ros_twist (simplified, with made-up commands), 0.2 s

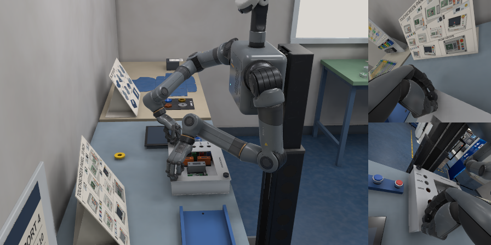R 384 -158 94, 2 1 -100, -81 58 -1, 20, tips 17 28 124, 25 64 125, 6 64 125, -13 40 67. L 384 153 94, 0 -2 -100, -58 -81 2, 20, tips 16 -28 123, 25 -65 125, 6 -63 125, -13 -40 67. Base. Camera 451 1497 928, -7 -91 -41, -100 7 1

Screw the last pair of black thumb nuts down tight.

right_twist: {linear: {x: 0.002, y: 0.001, z: -0.005}, angular: {x: 0.00, y: 0.00, z: -0.18}}
right_gripper: {position: 0.016}
right_thumb: {thumb_x: 0.000, thumb_y: 0.010, thumb_z: -0.006}
right_index: {index_x: 0.000, index_y: 0.000, index_z: 0.000}
right_middle: {middle_x: 0.000, middle_y: 0.002, middle_z: -0.005}
right_ring: {ring_x: 0.000, ring_y: 0.006, ring_z: -0.005}
left_twist: {linear: {x: 0.003, y: -0.003, z: -0.006}, angular: {x: 0.01, y: -0.01, z: -0.17}}
left_gripper: {position: 0.019}
left_thumb: {thumb_x: 0.004, thumb_y: -0.005, thumb_z: -0.002}
left_index: {index_x: 0.000, index_y: -0.006, index_z: -0.002}
left_middle: {middle_x: 0.000, middle_y: 0.000, middle_z: 0.000}
left_ring: {ring_x: 0.000, ring_y: 0.000, ring_z: -0.006}
cmd_vel: {linear: {x: 0.000, y: 0.000}, angular: {z: 0.00}}
